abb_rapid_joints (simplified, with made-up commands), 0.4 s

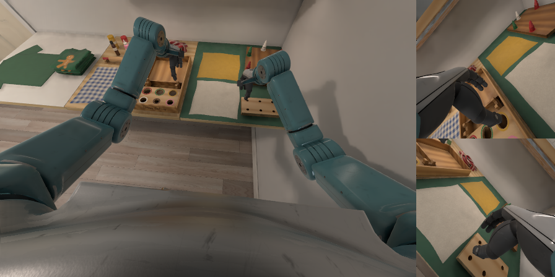R joints 47 9 -31 84 14 -80 21, 607 -111 126, 0 0 -100, 99 16 0, 44, tips 15 17 125, 24 76 125, 6 76 125. L joints 57 12 -23 70 17 -78 15, 668 198 163, 0 0 -100, -100 4 0, 71, tips 15 -4 124, 21 -90 125, 4 -90 125. Torso joints 306. Base. Camera 131 6 581, 45 4 -89, 10 -100 0
T_ROB_R: MoveAbsJ [47.0,8.6,-30.6,84.2,13.9,-80.1,21.2], v10, fine, tool0;
T_ROB_R: g_MoveTo 44.1;
T_ROB_R: Set_thumb [14.8,17.2,124.6];
T_ROB_R: Set_index [23.9,76.1,125.0];
T_ROB_R: Set_middle [6.3,76.4,125.1];
T_ROB_L: MoveAbsJ [56.9,11.5,-23.1,70.0,17.2,-77.8,15.3], v10, fine, tool0;
T_ROB_L: g_MoveTo 70.7;
T_ROB_L: Set_thumb [15.3,-4.1,124.1];
T_ROB_L: Set_index [21.1,-89.6,125.0];
T_ROB_L: Set_middle [4.2,-89.9,125.3];
Set_torso [306.2];
Set_base [0.0,0.0,0.0];

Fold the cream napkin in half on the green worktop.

T_ROB_R: MoveAbsJ [46.8,8.0,-28.8,88.4,12.3,-83.0,20.4], v150, fine, tool0;
T_ROB_R: g_MoveTo 44.3;
T_ROB_R: Set_thumb [14.9,16.9,124.6];
T_ROB_L: MoveAbsJ [56.8,11.5,-21.3,74.9,16.1,-81.0,15.2], v150, fine, tool0;
T_ROB_L: g_MoveTo 71.1;
T_ROB_L: Set_thumb [15.4,-3.7,124.8];
T_ROB_L: Set_index [21.0,-89.6,125.0];
T_ROB_L: Set_middle [4.2,-89.7,125.3];
Set_torso [266.1];
Set_base [0.1,0.0,0.0];
